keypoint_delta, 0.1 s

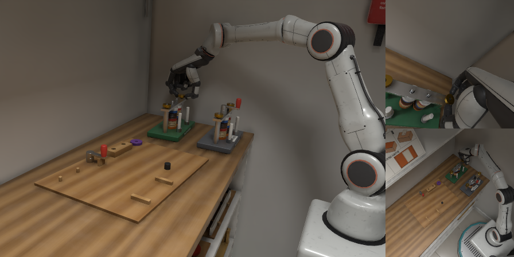R -15 302 1292, 1 100 1, -83 0 56, 16, tips 24 39 155, 24 93 157, 9 61 105, -14 57 93, -30 56 85. Base. Camera 1276, 3 31 95, 100 -9 0

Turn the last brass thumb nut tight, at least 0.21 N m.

R500499501495501508500501491t500504500i500495500m500500500r500500500l500500500 B500500500
